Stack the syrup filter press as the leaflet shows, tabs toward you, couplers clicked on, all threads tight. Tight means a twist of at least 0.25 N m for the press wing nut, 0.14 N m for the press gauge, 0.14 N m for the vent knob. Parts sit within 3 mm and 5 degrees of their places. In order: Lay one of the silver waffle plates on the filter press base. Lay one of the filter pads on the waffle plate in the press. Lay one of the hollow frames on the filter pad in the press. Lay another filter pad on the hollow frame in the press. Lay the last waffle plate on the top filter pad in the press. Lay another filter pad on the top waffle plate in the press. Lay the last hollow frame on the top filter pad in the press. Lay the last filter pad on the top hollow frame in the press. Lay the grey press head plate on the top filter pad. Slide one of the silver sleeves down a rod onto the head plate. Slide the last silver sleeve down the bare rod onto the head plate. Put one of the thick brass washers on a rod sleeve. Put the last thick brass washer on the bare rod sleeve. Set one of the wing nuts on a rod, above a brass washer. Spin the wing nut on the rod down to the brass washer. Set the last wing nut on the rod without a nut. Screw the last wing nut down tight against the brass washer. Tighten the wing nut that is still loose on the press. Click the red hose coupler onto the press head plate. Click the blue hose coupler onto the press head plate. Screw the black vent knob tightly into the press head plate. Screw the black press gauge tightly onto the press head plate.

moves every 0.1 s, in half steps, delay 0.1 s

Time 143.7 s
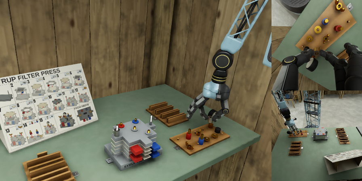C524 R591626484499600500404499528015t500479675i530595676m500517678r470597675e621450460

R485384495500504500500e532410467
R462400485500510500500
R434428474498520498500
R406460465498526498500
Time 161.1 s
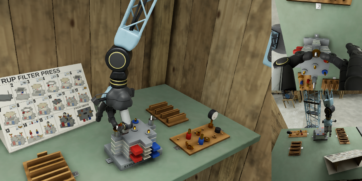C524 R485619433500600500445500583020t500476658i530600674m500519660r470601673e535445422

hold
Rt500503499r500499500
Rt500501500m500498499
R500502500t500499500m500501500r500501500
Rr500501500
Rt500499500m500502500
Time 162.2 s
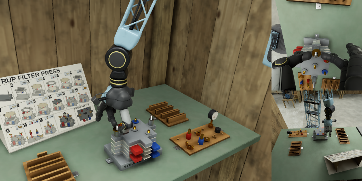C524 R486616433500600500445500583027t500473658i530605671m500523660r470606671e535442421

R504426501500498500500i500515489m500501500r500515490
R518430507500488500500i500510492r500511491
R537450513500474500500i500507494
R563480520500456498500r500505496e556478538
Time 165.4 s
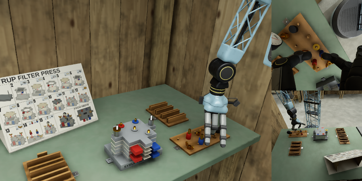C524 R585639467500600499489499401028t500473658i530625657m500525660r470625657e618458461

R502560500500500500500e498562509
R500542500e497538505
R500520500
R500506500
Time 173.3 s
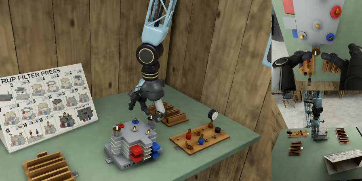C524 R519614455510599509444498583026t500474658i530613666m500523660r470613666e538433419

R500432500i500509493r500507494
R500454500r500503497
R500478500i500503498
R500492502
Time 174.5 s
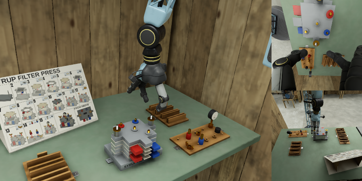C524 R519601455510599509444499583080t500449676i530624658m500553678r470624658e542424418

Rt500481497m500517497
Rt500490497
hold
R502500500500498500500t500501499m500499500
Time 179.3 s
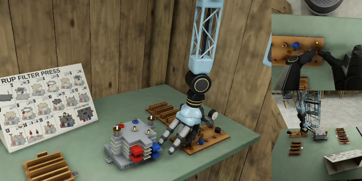C524 R560645455500600499416499446002t500486676i530620661m500511679r470625657e562459447

R500492500t500526485i500496503m500462475r500493506
R500478500t500524487i500495504m500463477r500492506
R500454500t500524487i500496503r500492506
R500430500i500497502r500492506
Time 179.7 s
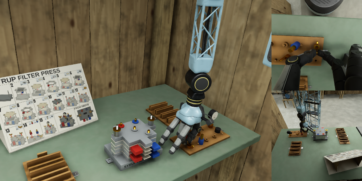C524 R560643456500600499416499446000t500488675i530612667m500510677r470617663e563457447

R502410500r500492505
R502396500i500499500r500492505
R498388500i500501499r500492505e601402505
R494386501500504500500r500492505e606406500
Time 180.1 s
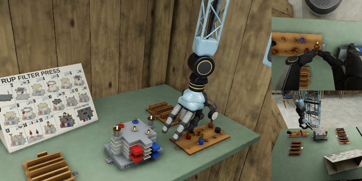C524 R560625456499600500416499446000t500488675i530606672m500510677r470607670e573440447

R480398502498518500500r500493504e587424495
R456418506498536498500e551446490
R427448512498556498500e506474489
R403476517498574500500e465500486
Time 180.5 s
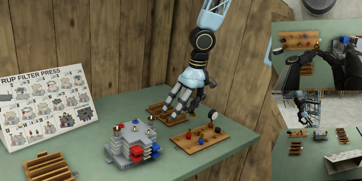C524 R553602457500600500407500462000t500488675i530604673m500510677r470599675e587422444

R393492517498582500500e438512484
R393498517500582500500e430518483
R407502514500572500500
R427508510500558500500
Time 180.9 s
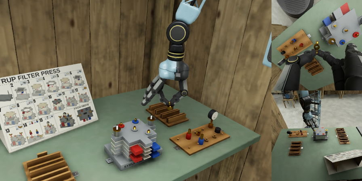C524 R531600461500600500402500521000t500488675i530604673m500510677r470598675e573425440

R452514507500538502500
R474524505502520502500
R493524503
hold
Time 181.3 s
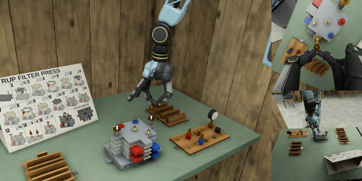C524 R522603462500600500410500544000t500488675i530604673m500510677r470598675e567429439

R500500500500500500500
hold
R502500500
hold
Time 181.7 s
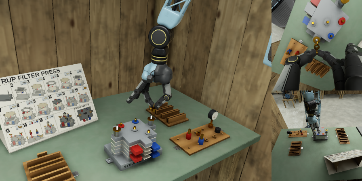C524 R522605462500600500410500545000t500488675i530604673m500510677r470598675e566430439

hold
hold
hold
R499502494501500506500
R500506488504500511500
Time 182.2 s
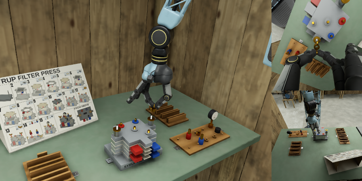C524 R522605462500600500410500544000t500488675i530604673m500510677r470598675e566430439

R499506486504500511500
R497504486502500512500
R496508491502500508500
R502512498
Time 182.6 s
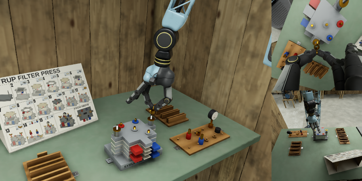C524 R521606459492600502411492544000t500488675i530603673m500510677r470598675e565429438

R500516498
R500518500
hold
R502504500
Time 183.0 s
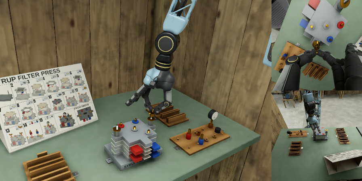C524 R521609459491600503411491544000t500488675i530603673m500510677r470598675e564431438

hold
hold
R500504500
R500506500t500518492i500503498m500470484r500499500
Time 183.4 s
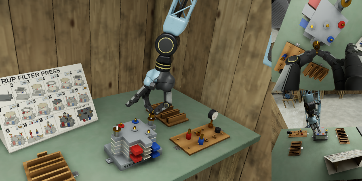C524 R521610459491600503411491544000t500488675i530603673m500510677r470598675e563432439

R500506500t500506498i500501499m500489496
Rt500499500i500501500m500499500r500501500
R502504502m500501500r500501500
Rt500499499
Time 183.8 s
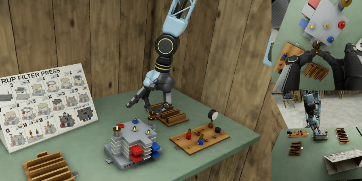C524 R521611459491600503411491545000t500487675i530601675m500511678r470598675e563432439

Ri500501500m500500499
Rt500497500i500502499m500503499r500503498
Rt500492501i500508494m500508500r500511494
R497498496500500498500t500488501i500513491m500513500r500515491
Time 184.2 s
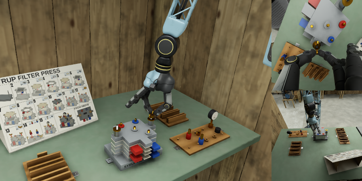C524 R521611459491600503411491544004t500486675i530605673m500513677r470599675e563433439

R483496485496500491500t500487501i500510493m500512501r500515490
R466492472495500483500t500487500i500515488m500511500r500510492
R455494468t500492500i500509492m500507500r500510492
R452498473499500494500t500495500i500509492m500504500r500508493
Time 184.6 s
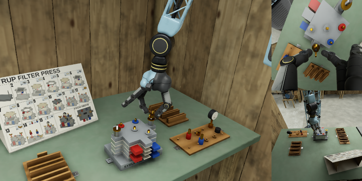C524 R518610456497600500411497545031t500472676i530615665m500526678r470616665e560433437

R453500491i500508493r500506495
R454500515i500509492
R464500535i500505496
R479500549i500503497r500501499
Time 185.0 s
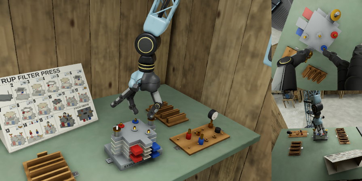C524 R508610454500600500411500545042t500465676i530622659m500530678r470624658e554436434

R506500552t500503499i500501499
R529500545t500504499
R546500528
R554502506
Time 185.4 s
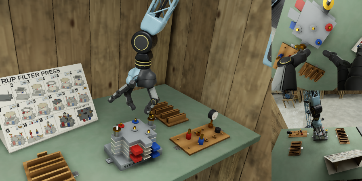C524 R508610463500600500411500545039t500468675i530625657m500530678r470625657e558439439

R550502482
R538502462t500497501
R515500452t500496501
R492500449t500495502
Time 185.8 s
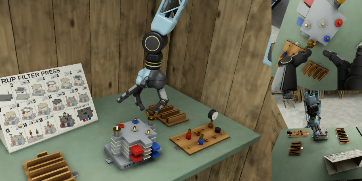C524 R517611461500600500411500545036t500471675i530625657m500530678r470625657e561435439

R469500457
R454500474t500497501e473508485
R449500500e487516498
R453502521
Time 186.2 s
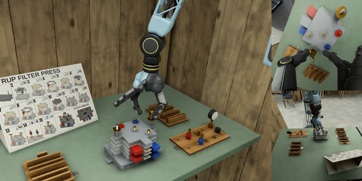C524 R512610453500600500411500545042t500465677i530625657m500530678r470625657e555434434

R469500541
R489500551t500503499
R516500550t500504499
R537500542t500504499
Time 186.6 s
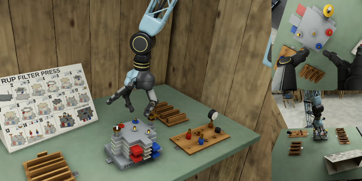C524 R505611459500600500411500545043t500464677i530625657m500530678r470625657e556439437

R551500523t500503499
R555500500
R546502473
R530502455t500497501
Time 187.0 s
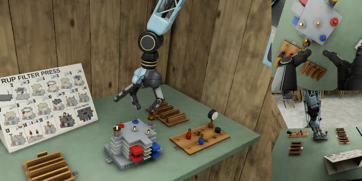C524 R514611464500600500411500545036t500471675i530625657m500530678r470625657e562438440

R507500450
R482500450t500496501
R462500462t500496501
R450500483
